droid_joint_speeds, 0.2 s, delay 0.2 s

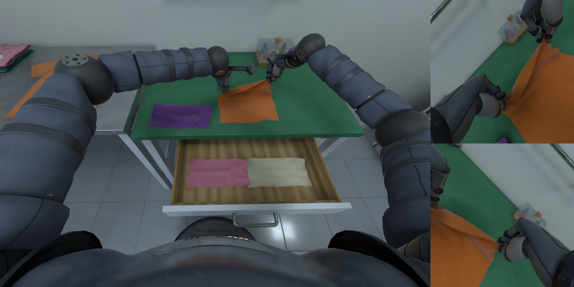R joints 70 38 -63 74 58 -59 20, 712 -233 836, 7 2 -100, 97 23 7, 0, tips 12 44 123, 21 49 125, 6 50 126, -13 47 122, -27 49 109. L joints 90 9 -100 72 56 -57 65, 671 -43 823, 7 -1 -100, -98 20 -7, 0, tips 19 -50 119, 22 -56 127, 5 -38 121, -12 -47 122, -28 -83 110. Torso joints 568. Base. Head 0 57. Camera 120 0 1266, 54 0 -84, 0 -100 0

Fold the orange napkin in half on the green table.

[-0.10, 0.21, 0.05, 0.41, -0.08, -0.02, 0.22, 1.00, 0.000, 0.000, 0.000, 0.000, 0.000, 0.000, 0.000, 0.000, 0.000, 0.000, 0.000, 0.000, 0.000, 0.000, 0.000, 0.01, 0.06, -0.03, 0.23, -0.18, -0.07, 0.20, 1.00, 0.000, 0.000, 0.000, 0.000, 0.000, 0.000, 0.000, 0.000, 0.000, 0.000, 0.000, 0.000, 0.000, 0.000, 0.000, -0.001, 0.000, 0.000, 0.00, 0.00, 0.00]
